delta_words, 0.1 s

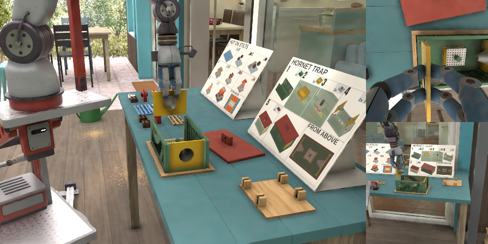R -41 295 1077, 4 99 -11, 27 -11 -96, 0, tips 19 -6 145, 18 7 146, -18 7 146, -18 -7 145. Base. Camera 466, 0 34 94, 100 0 0

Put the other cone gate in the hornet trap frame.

R left 1 down 4 near 2t500535473i500450452m500452454r500547457 B500500500
